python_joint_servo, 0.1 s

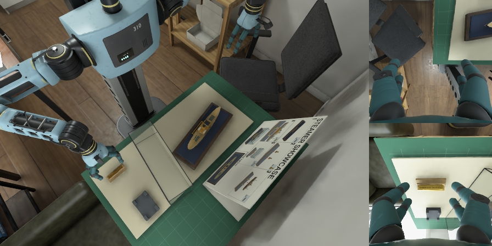R joints 90 105 -104 140 70 -69 -52, 349 -357 896, 28 0 -96, 0 100 0, 79, tips 18 -48 131, 19 48 131, -19 48 131, -19 -48 132. L joints 148 81 -126 115 107 -106 124, 378 365 1084, 0 0 -100, 0 -100 0, 112, tips 19 66 131, 19 -66 131, -19 -66 131, -19 66 131. Torso joints 677. Base. Camera 702 -278 1687, -32 30 -90, 69 72 0
right.servo_j([1.578, 1.831, -1.808, 2.435, 1.221, -1.199, -0.908])
right.gripper.move(0.079)
right.move_thumb(0.018, -0.048, 0.131)
right.move_index(0.019, 0.048, 0.131)
right.move_middle(-0.019, 0.048, 0.131)
right.move_ring(-0.019, -0.048, 0.132)
left.servo_j([2.590, 1.406, -2.205, 2.001, 1.867, -1.849, 2.157])
left.gripper.move(0.112)
left.move_thumb(0.019, 0.066, 0.131)
left.move_index(0.019, -0.066, 0.131)
left.move_middle(-0.019, -0.066, 0.131)
left.move_ring(-0.019, 0.066, 0.131)
torso.move(0.677)
base.move(0.000, 0.000, 0.000)

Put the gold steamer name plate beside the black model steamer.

right.servo_j([1.572, 1.827, -1.815, 2.433, 1.210, -1.189, -0.902])
